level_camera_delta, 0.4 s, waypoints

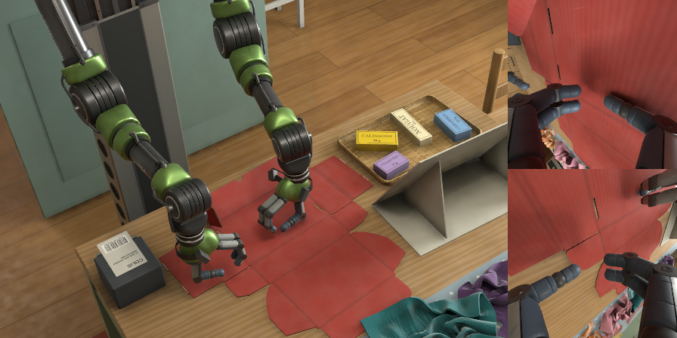R -136 1238 1013, 54 83 13, 76 -55 35, 30, tips 0 -24 129, 12 23 131, -12 23 131. L -35 1275 1150, -43 79 -43, 67 60 43, 29, tips 0 23 129, 12 -22 130, -12 -22 130. Base. Camera 1293, -5 68 73, 100 7 0

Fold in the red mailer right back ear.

R504543482503512506499t500501500i500499500m500499500 L500509501499501501520t500520506i500499500m500499500 B500500500
